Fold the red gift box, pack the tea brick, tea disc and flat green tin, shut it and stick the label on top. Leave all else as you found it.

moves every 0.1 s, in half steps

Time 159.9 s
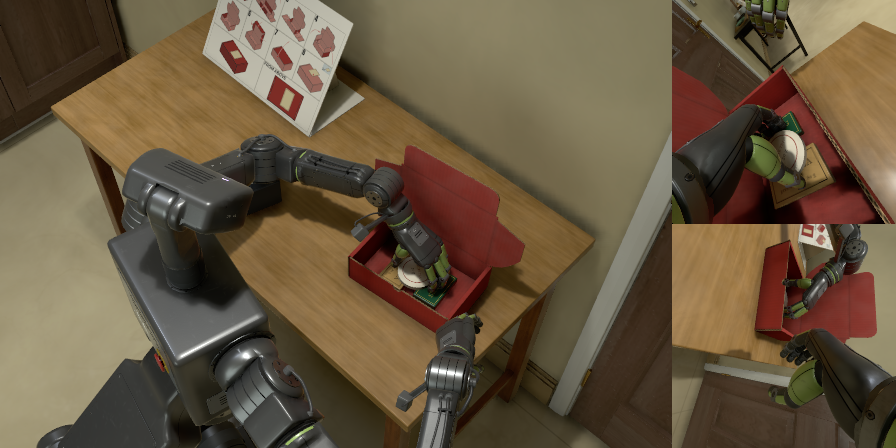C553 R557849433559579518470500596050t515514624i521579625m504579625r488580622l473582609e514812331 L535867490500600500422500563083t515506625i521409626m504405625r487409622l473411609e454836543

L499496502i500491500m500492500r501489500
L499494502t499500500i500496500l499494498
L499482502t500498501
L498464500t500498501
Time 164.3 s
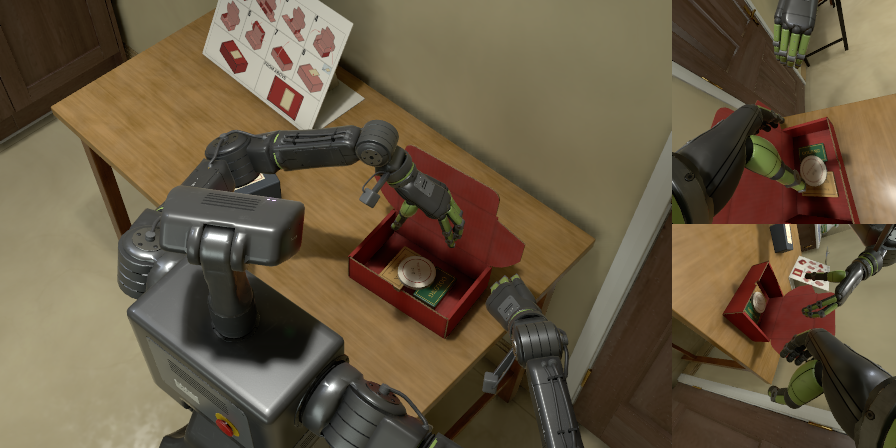C553 R576822438549579537440500580050t515514624i521579625m504579625r488580622l473582609e570786328 L535819483500600500405500532096t515508624i521398625m504397625r488398622l472400604e444798510

hold
hold
L494498501
R500498498
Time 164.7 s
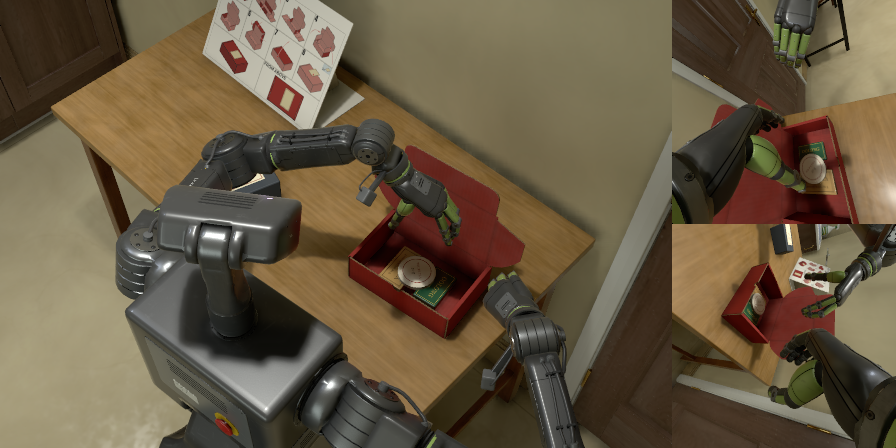C553 R575822439549579537439500579050t515514624i521579625m504579625r488580622l473582609e571785328 L534819484500600499405500532096t515508624i521398625m504397625r488398622l472400604e443798509

hold
hold
hold
hold
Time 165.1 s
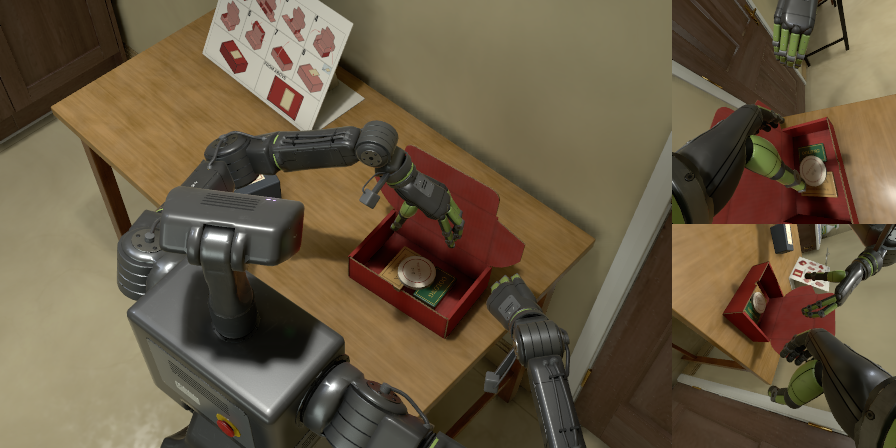C553 R576822438549579537439500580050t515514624i521579625m504579625r488580622l473582609e571785328 L535819483500600500405500532096t515508624i521398625m504397625r488398622l472400604e444798509

hold
hold
R498500509502488500500t500497500i500503500m500503500r500503500l500503500 L476500512506512492500t500491500i500510500m500509500r500509500l500508504
R500504518504478499500 L456502523511524485500t500488500i500512500m500512500r500511500l500511505
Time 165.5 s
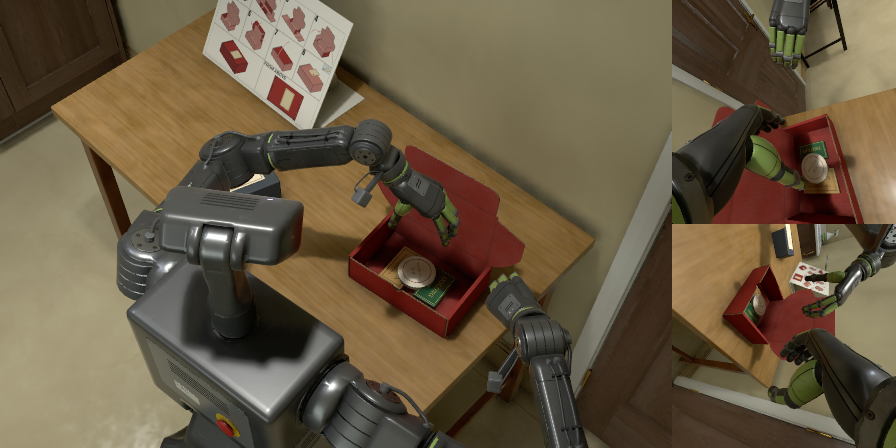C553 R576823439547578541435499576052t515513624i521580625m504580625r488581622l473584609e571786328 L532820485504600503407502538085t515503625i521404626m504402625r488403622l472404607e442799510

R500504525503474497500m500503500 L446502531512528483500i500510500m500512500r500511500l500511504
R498504527501472498500 L446502533512526483500t500491500i500510500m500512500r500511500l500505501
R500504527502472500500 L448504531513526485500t500498500i500501500m500501500r500506500l500502500
R502504524504474499500 L450504530513528485500t500490500i500505500m500502500r500505500l500502500
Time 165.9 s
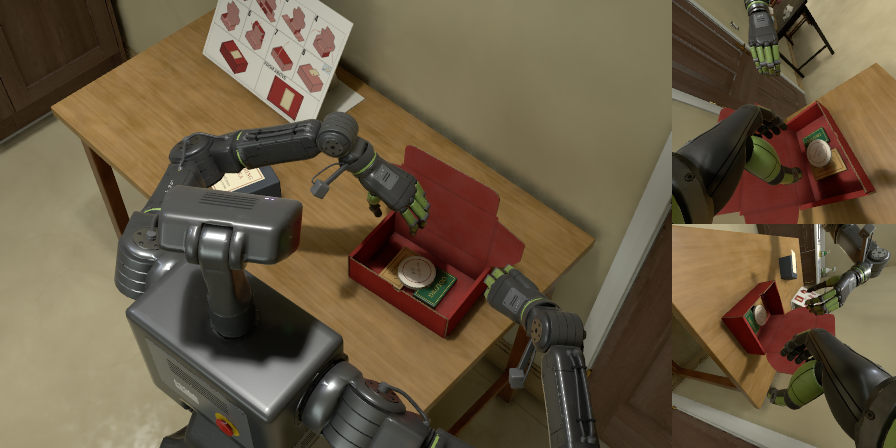C553 R576824445539578550422499562056t515511624i521582625m504582625r488583622l473585609e573792334 L522820491516598510416508554065t515494625i521414626m504414626r488414622l472412609e427802512

R502502524503474497500 L450502532513528485500t500496500i500503500m500504500r500503500l500503500
R502502524503474497500 L450502534513528485500t500496500i500503500m500505500
R500502525504474499500 L451504536512528483500t500499500i500500499m500501500
R500504525504474499500 L453504536512526483500t500490499i500504499m500501499
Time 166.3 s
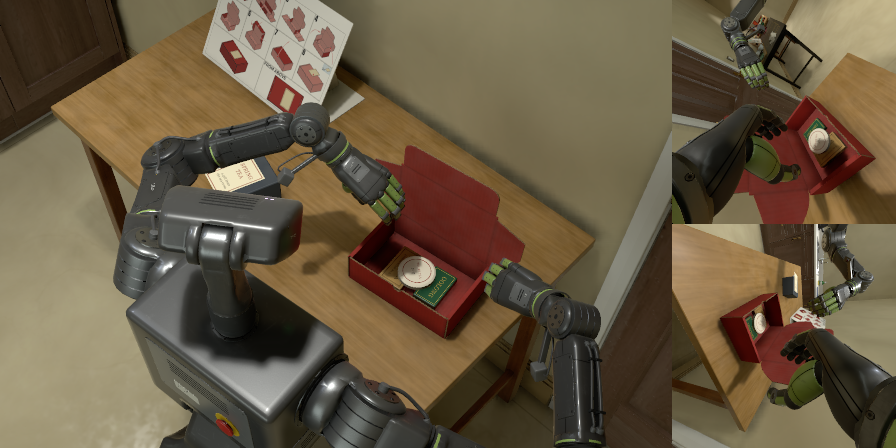C553 R576825452527575560410498543056t515511624i521582625m504582625r488583622l473585609e575799342 L511821500533593515433512574058t515489625i521416625m504416625r488417622l472415609e413805512

R502502524503472497500 L453504538513526485500t500499500i500502500m500501500
R502502524503472497500 L456506539513528485500t500494499i500504500m500504499
R502504526503474497500 L456506541513528485500t500505500i500499500m500501500
R502506526501474498500 L459506542513528485500i500499500
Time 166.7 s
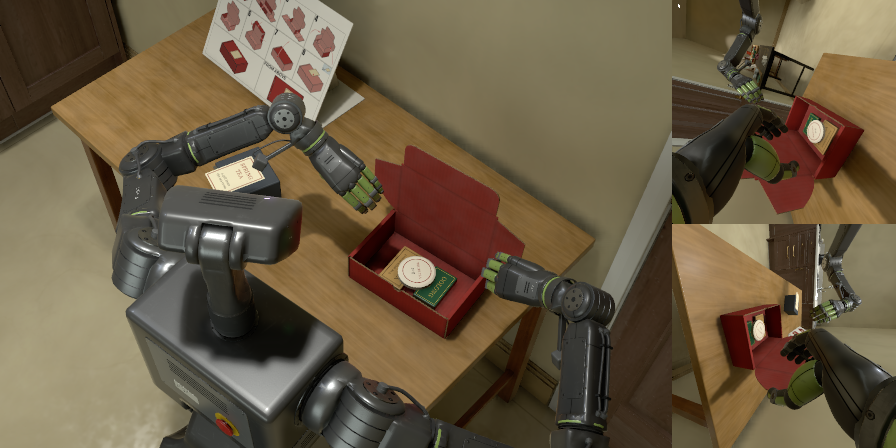C553 R576826457516574566403498526056t515511624i521582625m504582625r488583622l473585609e576805352 L503822507545588516449511585050t515484624i521419625m504419625r488417622l472415609e403806510

R502506524501474498500 L463508545512528483500
R502506524504474499500 L470510546512528483500
R501510520504474499500 L480510548515526484500
R502516518503474497500 L493514549515526484500
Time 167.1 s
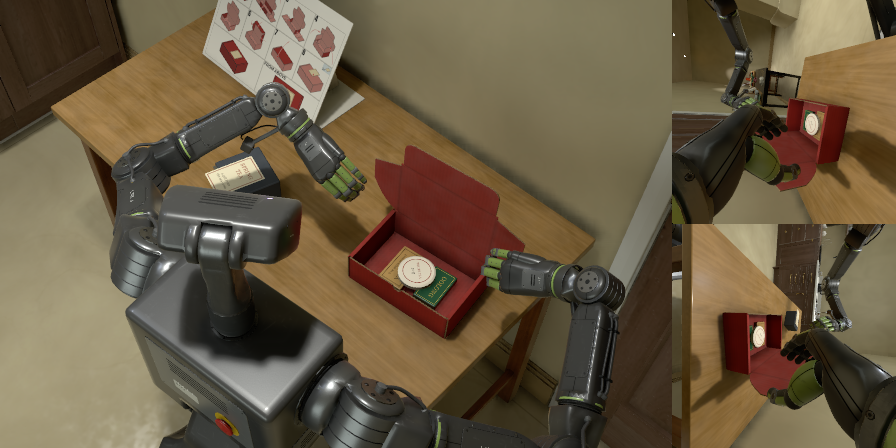C553 R576829463501572570400499503056t515511624i521582625m504582625r488583622l473585609e576808363 L497825519561578513472506596056t515489624i521418625m504418625r488417622l472415609e399808508

R510520524501476498500 L511524540513528485500
R516520533501478498500 L530530530513526485500
R519514539502486500500 L542528531510518489500e557504507
R522510540 L546522539507510494500
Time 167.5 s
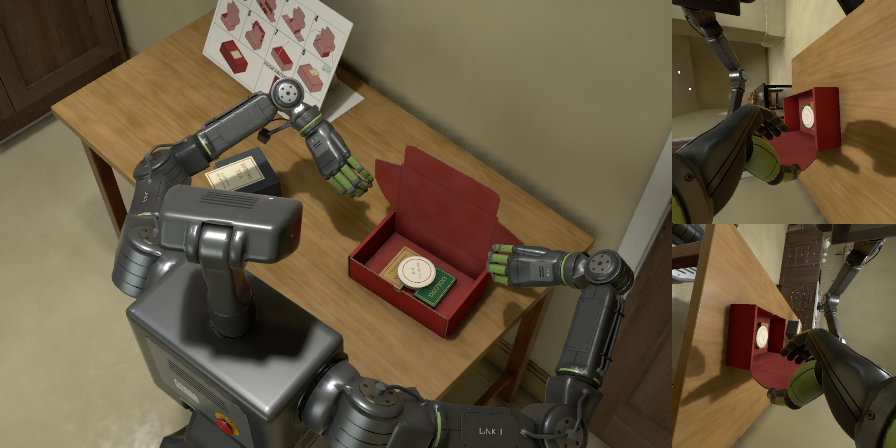C553 R580833471492571570401499489056t515511624i521582625m504582625r488583622l473585609e576810376 L505831527570571507488501599056t515489624i521418625m504418625r488417622l472415609e409810509

R522508540500500498500 L546512541
R521506536 L541508536
R513502520 L523504521
R503498505 L507500504502500500500
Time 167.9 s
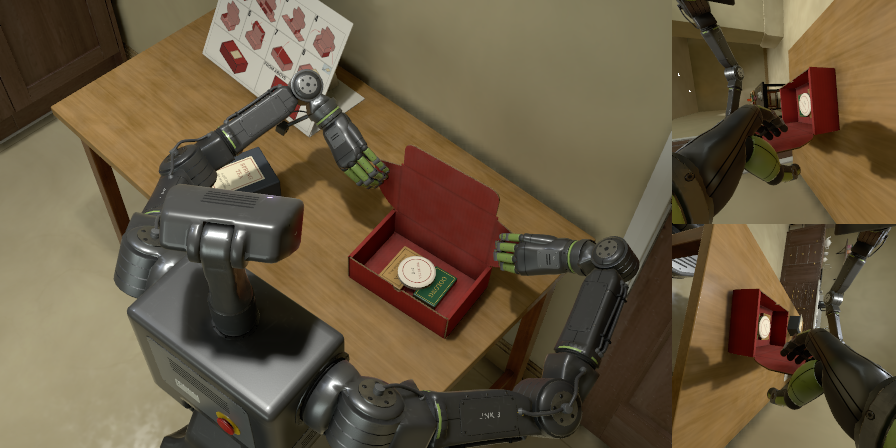C553 R584835477492571570401500489056t515511624i521582625m504582625r488583622l473585609e575808386 L512833534570571507489501599056t515489624i521418625m504418625r488417622l472415609e421808510

hold
hold
hold
hold
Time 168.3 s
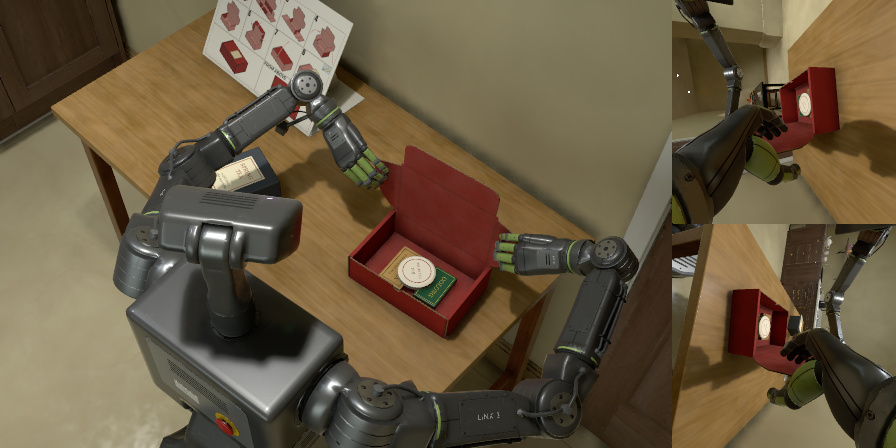C553 R584834477493571570401500489056t515511624i521582625m504582625r488583622l473585609e575808386 L512833534570571508489500599056t515489624i521418625m504418625r488417622l472415609e421808510

hold
R497496497
hold
hold
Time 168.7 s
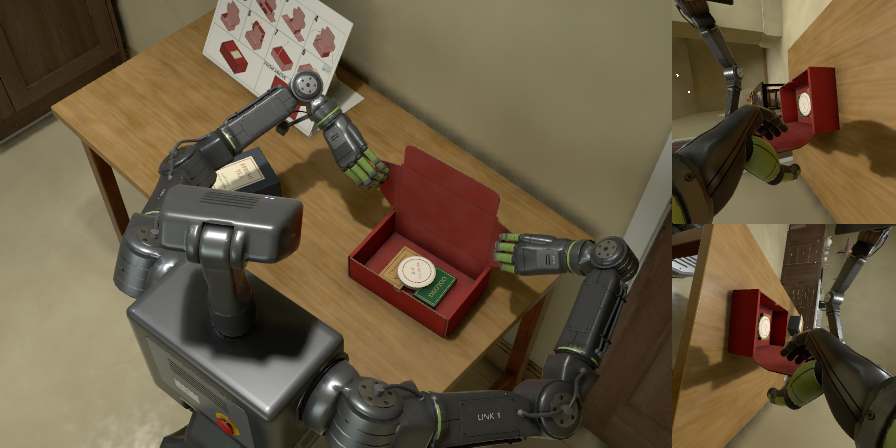C553 R584834477493571570401500489056t515511624i521582625m504582625r488583622l473585609e575808386 L512833534570571508489500599056t515489624i521418625m504418625r488417622l472415609e421808510

hold
R493498504t500506500i500495500m500495500r500495500l500495500 L507498496t500495500i500505500m500505500r500505500l500505500
R488496509e500494508 L515498492
R484496510i500495500m500495500r500495500l500495500 L516496490t500495500i500505500r500505500l500505500
R483496508t500504500i500495500m500495500r500495500l500495500 L514496489t500496500i500505500m500505500r500505500l500505500
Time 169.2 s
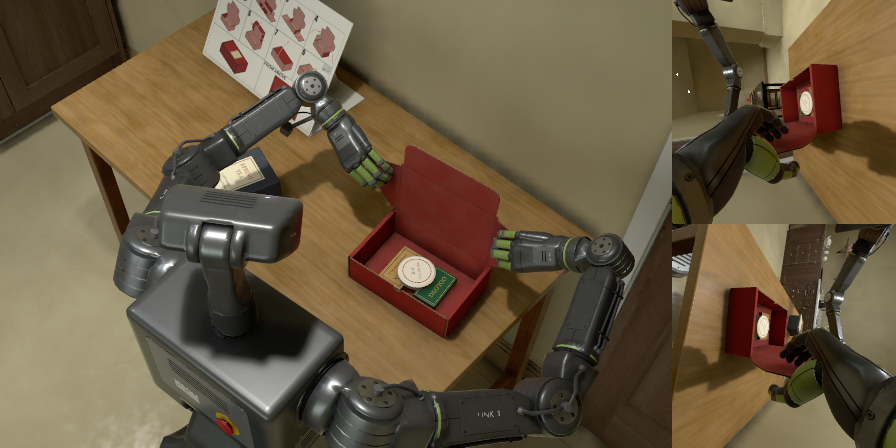C553 R582834479493571570401500489046t515517624i521577625m504577625r488578622l473580609e575807387 L515833533570571507489500599047t515484624i521422625m504422625r488422622l473420609e423808510

R483498508t500504500m500495500r500495500l500495500 L511498485t500496500i500505500r500505500l500505500
R485498508i500496500m500495500r500495500l500495500 L509498486i500505500m500504500r500505500l500505500
R486498503t499503500i500496500m500495500r500495500l499495500 L505498487t500496500i500505500m500504500r500506500l500505500
R487498499t499503500i500496500m500495500r500495500l499495500 L504498489t500496500i500505500m500504500r500506500l500505500
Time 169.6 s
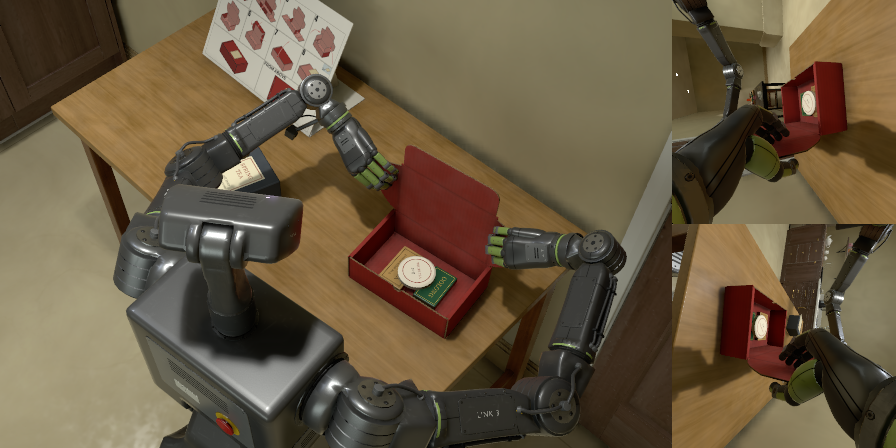C553 R579834481493571570401500489036t515520624i521572625m504571625r488572622l473574609e574808387 L517833530570571508489500599037t515480624i521429625m504427625r488428622l473427609e424809510

R489496496t500503500i500496500m500495500r500495500l500495500 L500498490t500496500i500505500m500504500r500506500l500505500
R488496494t500504500i500496500m500495500r500495500l500495500 L497498488t500496500i500505500m500504500r500506500l500505500
R488498493500504500500t500499500i500496500m500495500r500495500l500495500 L493498487500496500500t500499500i500505500m500504500r499500500l500505500
R488498491500508500500i500496500m500495500r500495500l500495500 L492498485500492500500t500501500i500505500m500504500l500505500
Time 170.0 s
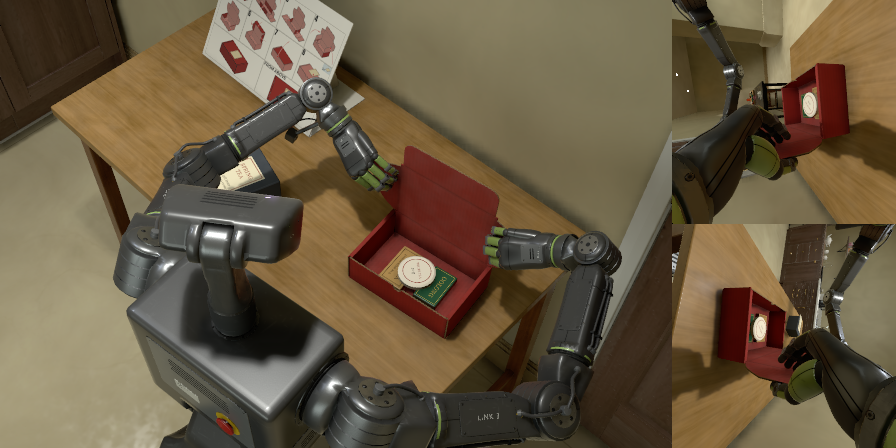C553 R577834480493571570401500490029t515522624i521567625m504566625r488567622l472568609e574809385 L517833529570571508489500599029t515477624i521434625m504432625r488434622l473432609e422810510

R485498487500512500500i500496500m500495500r500495500l500495500 L492498483500486500500i500505500m500504500l500505500
R481498488500516500500i500496500m500495500r500495500l500495500 L494498481500482500500i500505500m500504500l500499500
R479496488500520502500i500496500m500495500r500495500l500495500 L493496479500480500500i500505500m500504500
R479496490502522501500i500496500m500495500r500495500l500499500 L495496477500478500500i500505500m500504500
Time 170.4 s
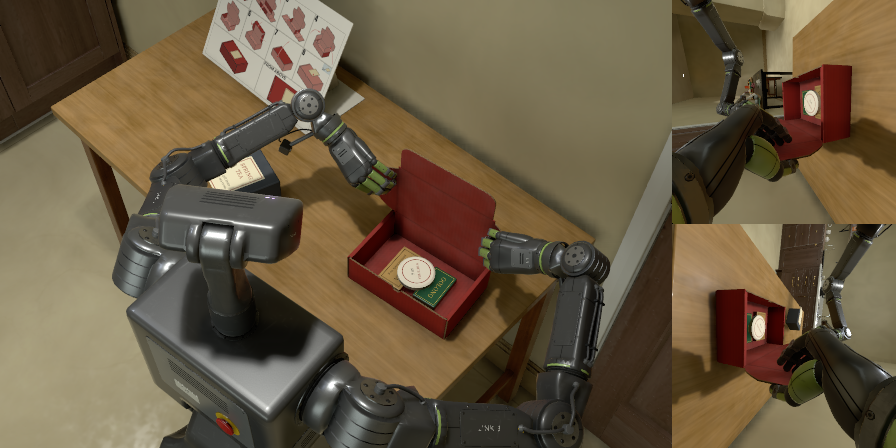C553 R574834478500571570400500500027t515519624i521563625m504560625r488561622l472562609e575812378 L516833525568571516478500598027t515480625i521440626m504437625r487432622l473435609e415813509

R478498493502526500500i500496500m500495500r500500499l500501500 L497498476500476498500i500505500m500504500e464504496
R478498495500528500500i500496500m500495500 L499498478500474498500i500506500m500504500
R475498498500528500500i500496500m500495500 L502498475500472500500i500506500m500504500
R471498500500530500500i500496500r500501500 L506498474500468500500m500504500
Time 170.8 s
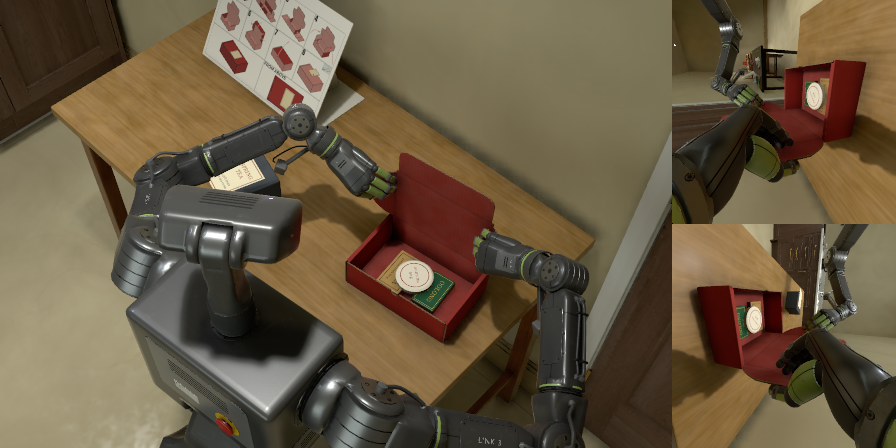C553 R570834477516571569403500523023t515517624i521557625m504553626r488560621l472562609e574813369 L515833521564571530457500590022t516482625i521447626m504442625r487432622l473433609e408813508

R474498504500534500500i500496500m500500499e503494479 L509498475500466500500m500505500
R477498505500536500500i500495500 L511498477500466500500t500489499i499505498m500501499r501502499
R479498507500536500500t500504500m499500500r500501500 L512498481500464500500t501476495i499511496m500503498r501503499l500501500
R479498509500536500500t501517498i500495498m500496499r500499500l500499500 L512498483500462500500t502465489i498516492m500505496r501504499l500502500
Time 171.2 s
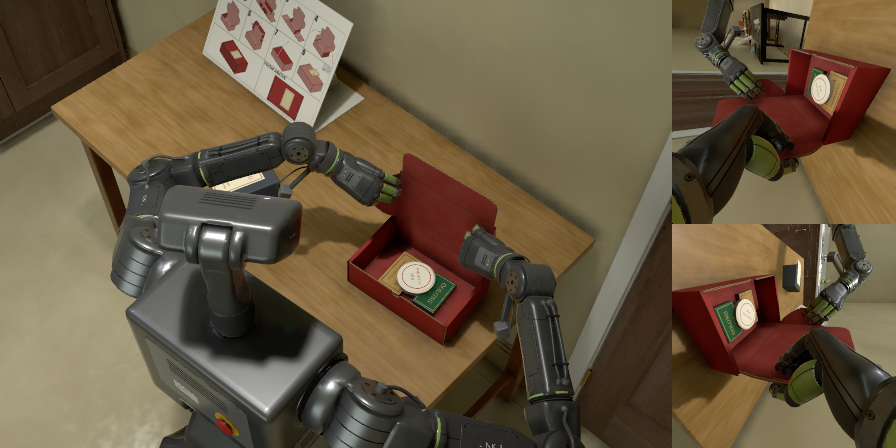C553 R566834478534571562412500548018t515519624i521552625m504552625r488561621l473563609e575812366 L517833517553571546435500576010t516475624i521454624m504445625r488433621l473433609e405814507

R481498508500536500500t502529493i499490495m500492497r500498499 L514496482502464500500t502469488i499514492m500507496r500504499
R482498510500536500500t503536487i499486492m501491495r500497499l500498500 L515496484502464500500t502473489i497517490m500512495l500502500
R480498513500536500500t503529488i499490494r500497499 L515498486500464500500t503475490i497518490m500507498r500502500l500502500
R482498512500538500500t503527489i499488495m501489496l500498500 L516498488500462500500t503475490i498520489m501506499r500502500
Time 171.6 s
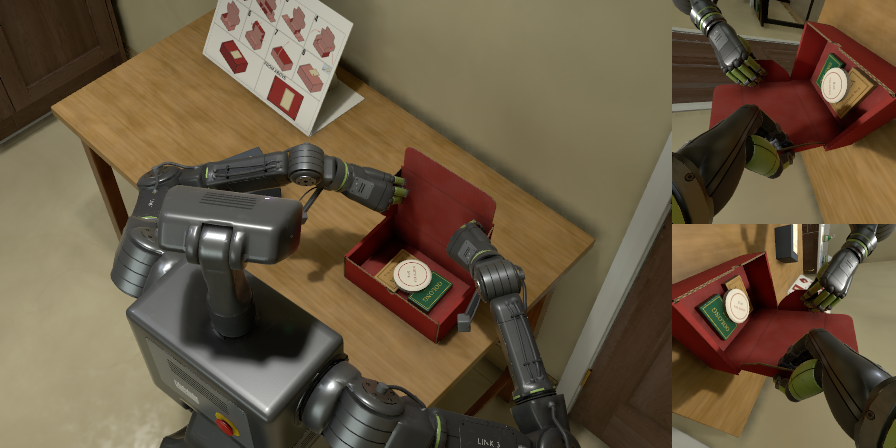C553 R563834479549571551428500569000t515534622i519546622m504548624r488558620l473560609e573815369 L520833515539571558417500556000t516467622i521455624m503451622r488437620l473435609e410818505

R485498514500538500500i500487494l499498500 L516498490502462501500t503474489m501506498l500502500
R487498515500536500500i501485494m501488495r500499500 L516500490502464501500t503473489m501506498r500502500
R489498515500530500500t504529488i499484493l497500500 L515500492500470500500r500502500l500502500
R491498512500522500500 L511500493500478500500
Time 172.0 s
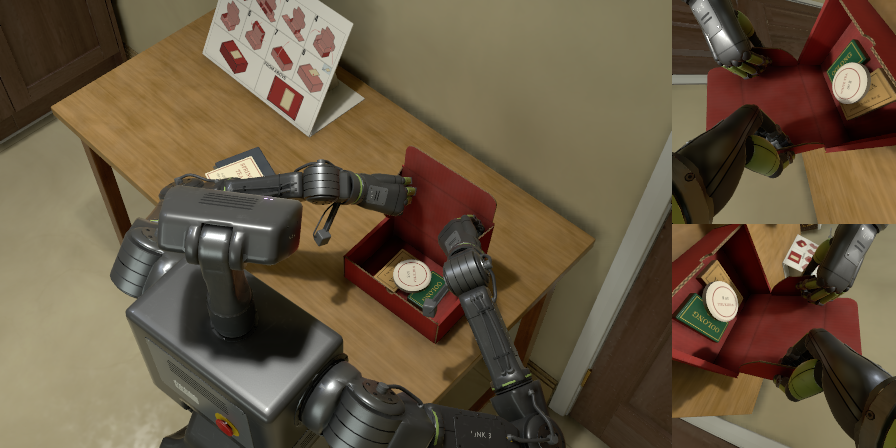C553 R561834482560571537448500585000t515533623i520545624m503546625r488556620l475557608e569822378 L523832513523571567405500532000t516467623i521455624m504452624r488440621l473438609e420823502

R491500506500512500500 L505500495500488502500
R494500501 L501500498t503473489m500506497r500502500l500502500
Rt505530486i498484491m502489493l495502501
hold
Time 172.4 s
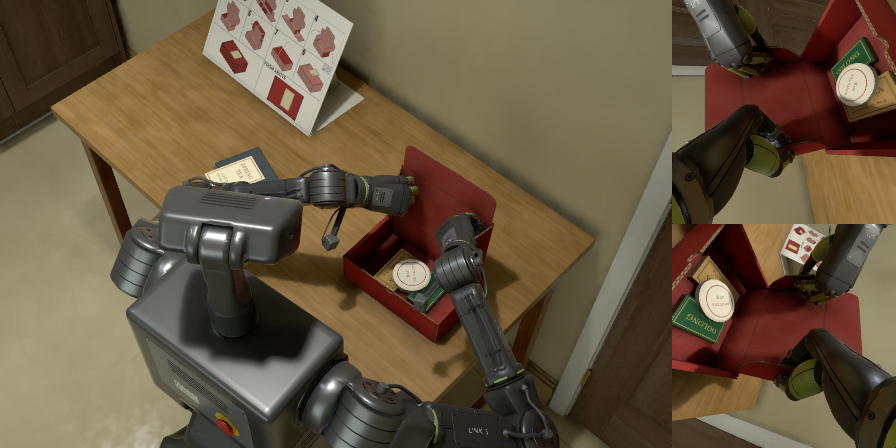C553 R561834483562571534452499588000t515533623i520545624m503546625r488555619l475557608e568823380 L523832513519571568404500527000t516466623i521455624m504452624r488442620l473440609e423824502

Rt503523491i499488494m502492495l497502501 L498500499500502500500t502479493i498516492m501504498r500501500
R501500494498496500500t501508498i499496498m500497498r500501500l499500500 L492500502500508500500t500493498i499506497m500502499r500499500
R503500487498492500500t500499500i500501500m499501500l499501500 L485500508500514500500t500501500i500499500m500499500r500498500l500498500
R504500483498492500500t500497500i500503501m500503500r500503500l500503500 L482500512500518500500t500503500i500494502m500497500r500496500l500496500
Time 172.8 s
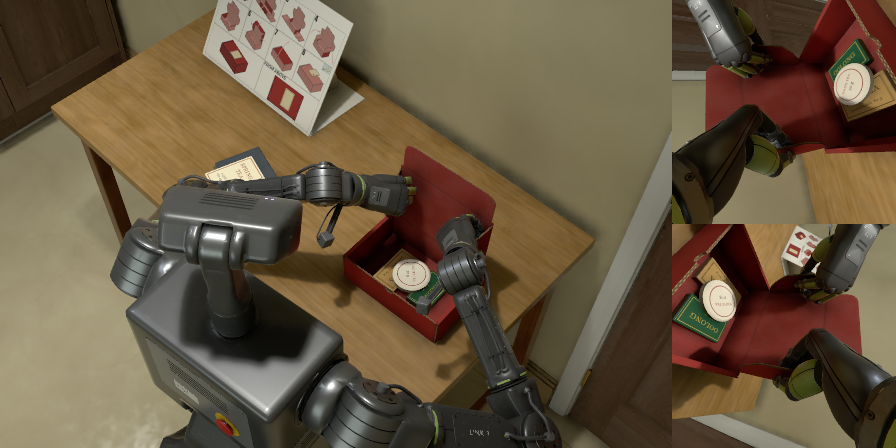C553 R561834481561571536450500586000t515531624i520545623m503547625r488556620l474557608e569822377 L522833514523571567406500533000t516468623i520454624m504451624r488441620l473440609e420823503

R504500481500490500500t500496499i500506501m499505500r500505500l500505500 L483500514500520500500t500504499i500495500m500495500r500494500l500494500
R506500482500490498500t501486500i500520502m499525502r500514501l499515501 L482498512500520500500t500516500i500478501m499476502r500485501l499486500
R506498482500490500500t501475499i500530501m500534499r499525502l499518502 L484498510500518500500t500525500i500472500m500474501r500480501l499483501
R506498480500490500500t502474499m499524499r500519502l499513501 L484498510500518500500t500526500m500481501r500487501l500486500
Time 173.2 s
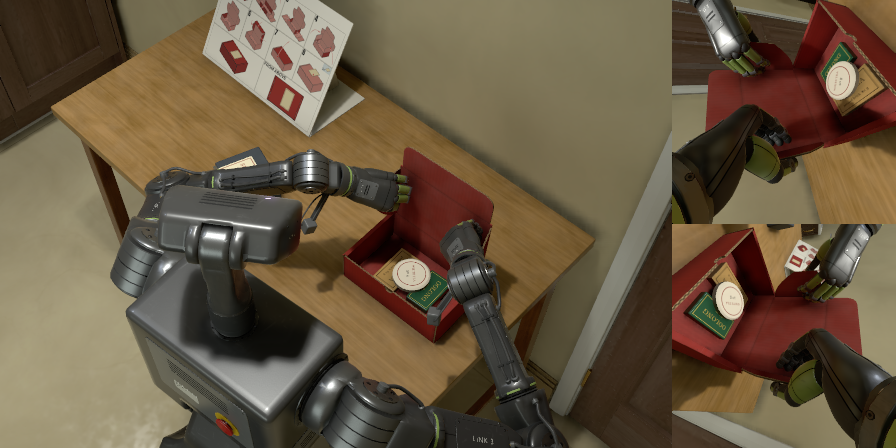C553 R562834478558571540443500582034t515517624i520563626m502569627r488571621l474571610e571820371 L519833516532571563411500546036t516483624i520435626m503431625r488427621l472425610e412819505

R505496478500490500500t501487500i500516500m502511499r500509501l499511500 L481494508500518500500t499512500i501486500m501490500r500494500
R492480473t500502501i501506500l499507499 L476478493t499497501
R478462466t499511501l499505499 L468460477t499489501m500497500
R474454461497502507500t499511501 L463452472492498500500r500499500
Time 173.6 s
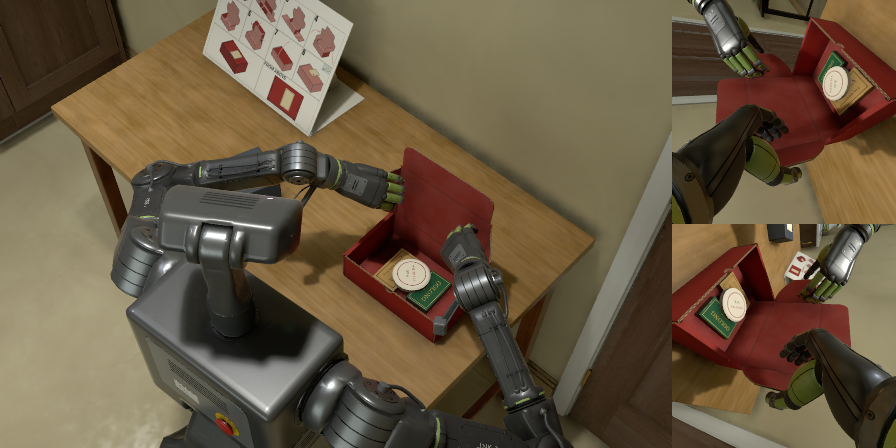C553 R561830472556571543439499579056t515508624i521579626m504580625r488580622l473582609e573817366 L514829515537571560415500553055t515491624i521421626m504421625r488421621l473419609e406815506

R483456461495504515500 L463456480484496502500
R499468467493508524500t500503500 L469470497476492503500
R515482476493510530500 L476484512468490505500
R522492480491512533500 L480492519464488506500
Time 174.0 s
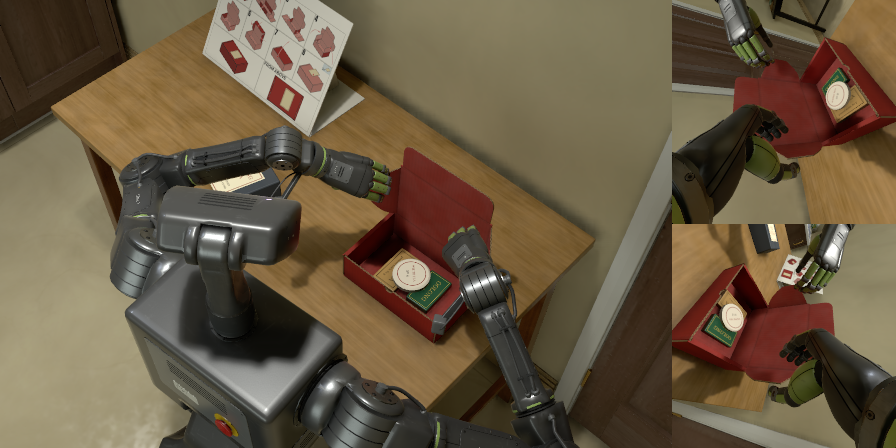C553 R560824465545581537444493583050t515515625i521579626m504580625r488580622l473582609e575812362 L507822513533581548413507548051t515486625i521421626m504421625r488420622l473419609e402811508

R523496482491512533500 L480496521464488506500
R523496482492510535500 L480494521466488506500
R523496482492510535500 L480496521466490506500
R523498484491512533500 L482496521466490504500
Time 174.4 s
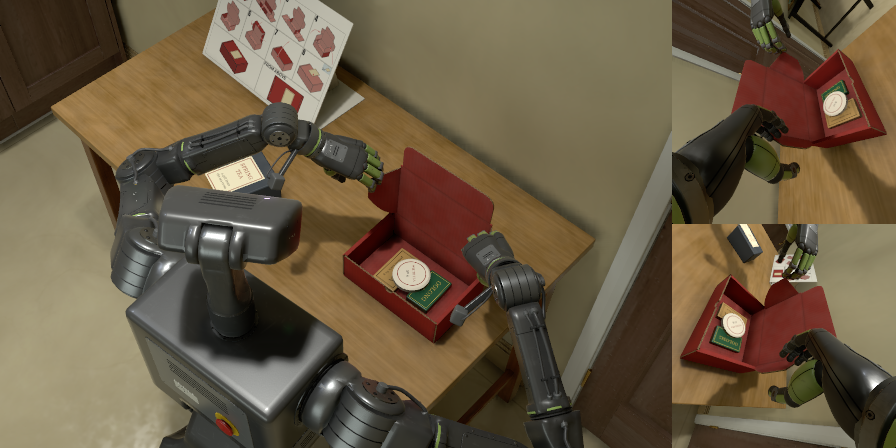C553 R564824461525592529454485588050t515515625i521579626m504580625r488580622l473582609e575809358 L503822517526592527409515538051t515486625i521421626m504421625r488420622l473419609e401809508

R523498484491512533500 L483498523466488506500
R524498486492510535500 L483498523466488506500
R522500489492510535500 L487498522466488506500
R523500493491512533500 L490500521466488506500
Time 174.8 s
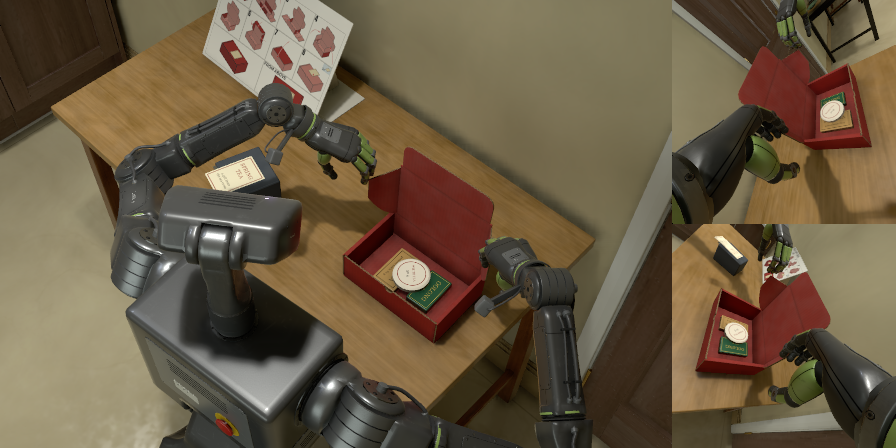C553 R568824458502598522467480592050t515515625i521579626m504580625r488580622l473582609e575809357 L499822522521598504405519525051t515486625i521421626m504421625r488420622l473419609e401809509

R522500497491512533500 L494502520466488506500
R520500499493512532500 L497502521466488504500
R521502503493512532500 L501502522466488504500
R520504506491510533500 L505502521466490506500
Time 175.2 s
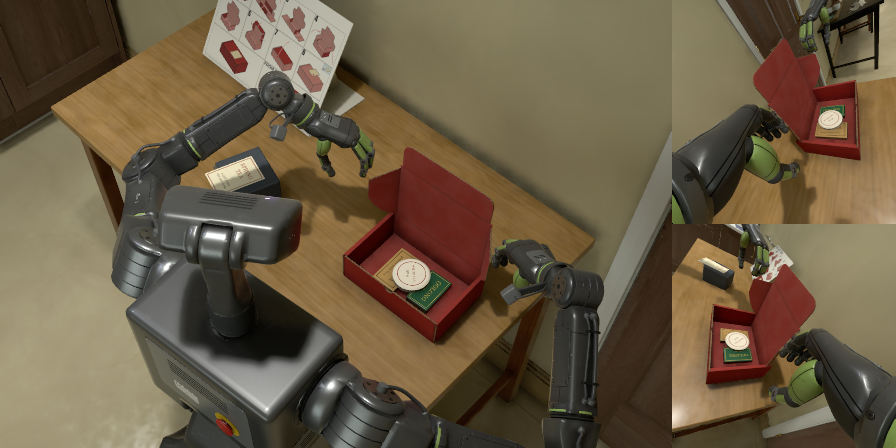C553 R573825458479596517481479596050t515515625i521579626m504580625r488580622l473582609e575810359 L499823526519596480403521511051t515486625i521421626m504421625r488420622l473419609e405809509

R521504510491510533500 L509504521466490506500
R520504514491510533500 L511506520466488506500
R518504516492512535500 L513506520466488506500
R517506519492512535500 L517506519466488506500
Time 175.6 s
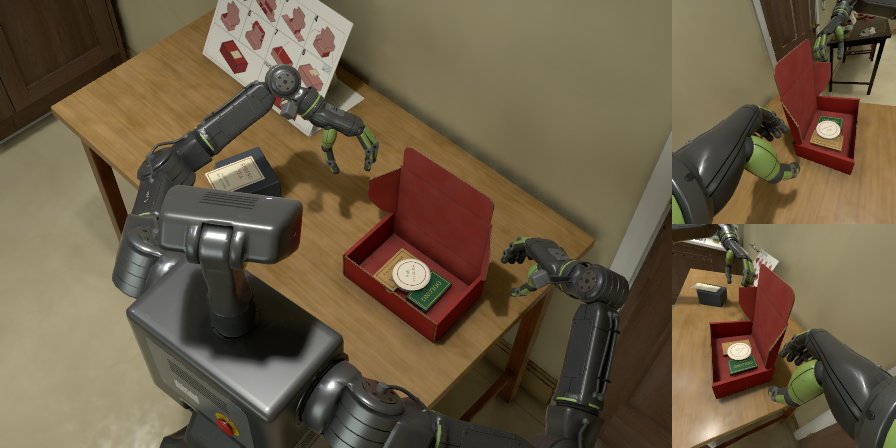C553 R576826461455589513494482598050t515515625i521579626m504580625r488580622l473582609e575811365 L501824530517589457402518498051t515486625i521421626m504421625r488420622l473419609e412809510

R517508519493512532500 L519508518466488506500
R517508519493512532500 L517506519466488506500
R519506518491512533500 L517506519466488504500
R517506519491510533500 L517508519466488504500
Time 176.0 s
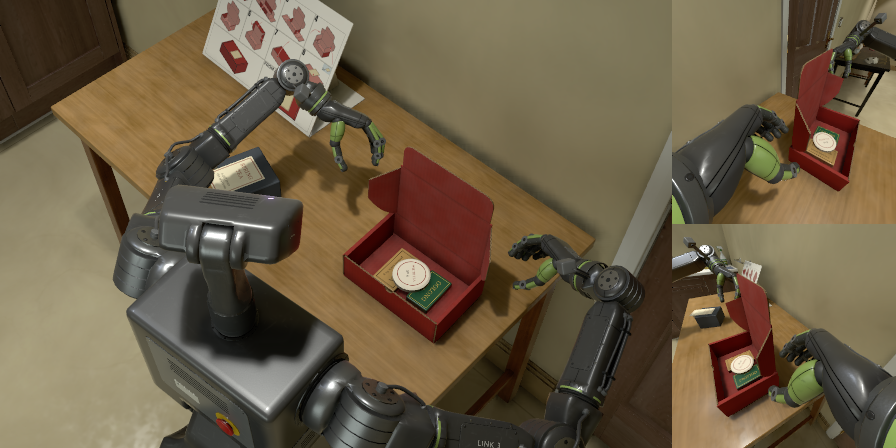C553 R580827465435575513507488599050t515515625i521579626m504580625r488580622l473582609e574813372 L506826533519575436402512485051t515486625i521421626m504421625r488420622l473419609e421809510

R515508521493510532500 L516508517468490505500
R515508521493512532500 L518508516468490505500
R513508522491512533500 L522508515466488506500
R507512529491510533500 L529512510466488506500
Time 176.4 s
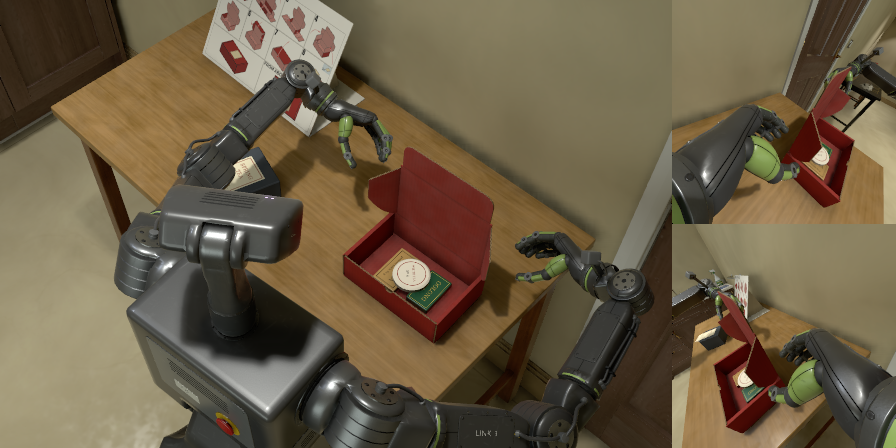C553 R583829470419557516517497598050t515515625i521579626m504580625r488580622l473582609e573814380 L511827537522557421403503475051t515486625i521421626m504421625r488420622l473419609e432806510

R497514540492510528500 L537514500470490505500
R482516545496506517500 L548516485482494502500
R472514546 L547514473
R478508528 L528508479
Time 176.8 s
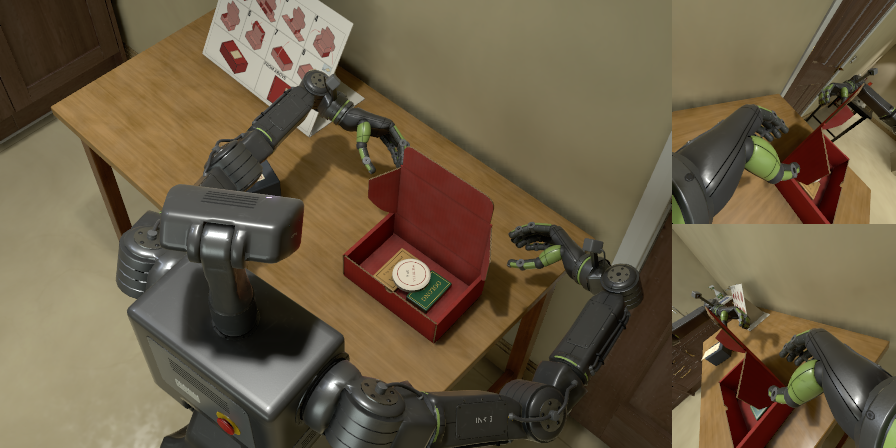C553 R581832479412545517521503598050t515515625i521579626m504580625r488580622l473582609e570815389 L519830536525545414404497471051t515486625i521421626m504421625r488420622l473419609e444803507

R490500509 L506500490
L497496495
hold
hold
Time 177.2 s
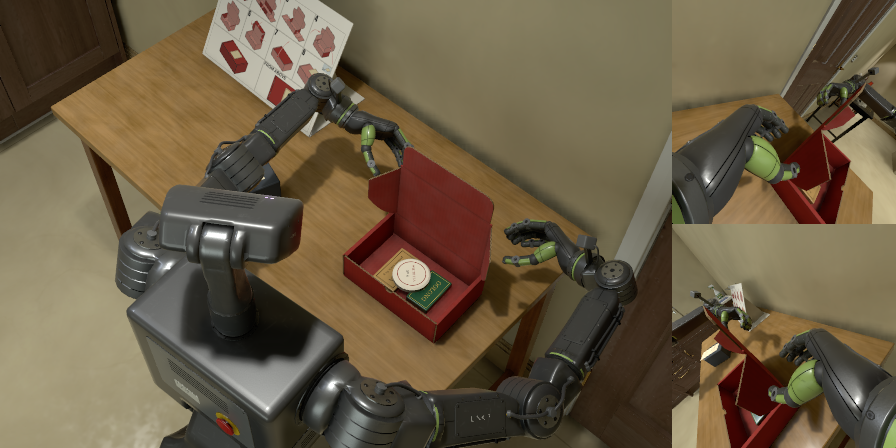C553 R579833481413546518521503598050t515515625i521579626m504580625r488580622l473582609e570816390 L522831534525545414405497470051t515486625i521421626m504421625r488420622l473419609e445804507

hold
L497496495
L496496493
hold
hold
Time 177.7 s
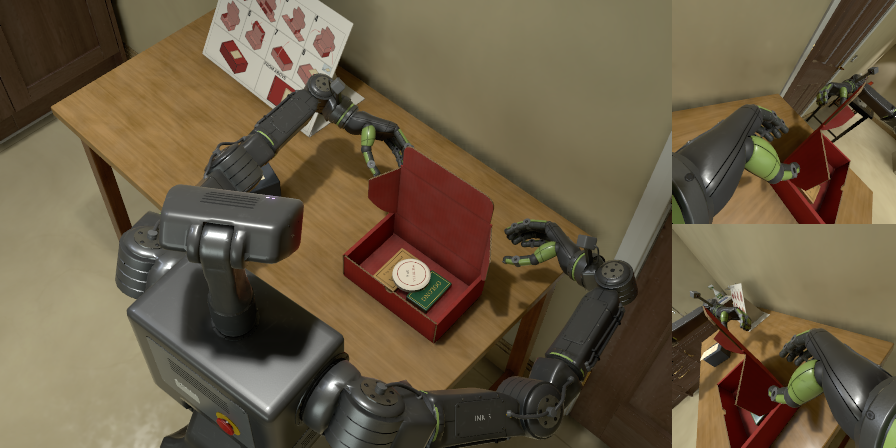C553 R579833481413546518521503598050t515515625i521579626m504580625r488580622l473582609e570816390 L522831534525545414404497471051t515486625i521421626m504421625r488420622l473419609e444805507

hold
R479498497502502500500t500501500i500499500m500499500r500499500l500499500 L501496477502500500500t500497500i500502500m500501500r500501500
R458498497503502497500 L503496458503502497500t501492499i500504499m500502499e454540496
R452496495505502497500 L497496451505502495500t500498500i500502500m500501500
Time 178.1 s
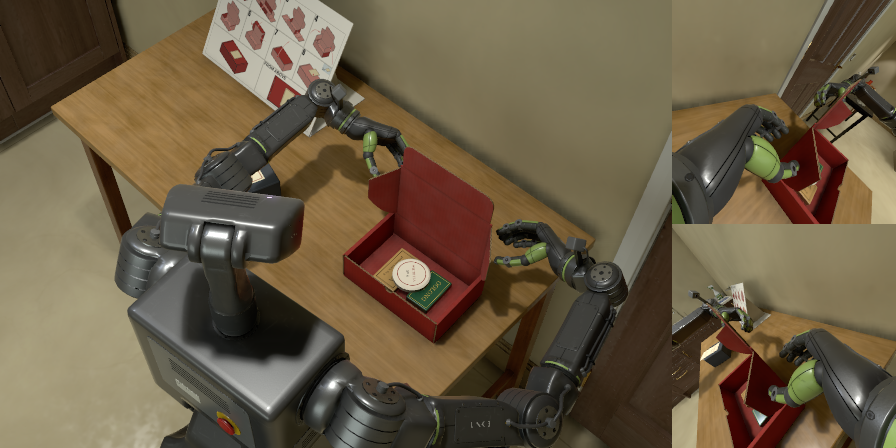C553 R574833481414547519522501597048t515515625i521578626m504579625r488579622l473582609e569819387 L523831528525547415404499471044t515482624i521423625m504422625r488421622l473419609e438810507

R455494494507502494500 L496496456505500495500t500501500i500499500
R462498494506500492500e496512474 L499498461506500492500t500504500
R464500496508500492500 L500498463508500490500t501503500
R465500498512500491500 L500498463510500489500t501502500
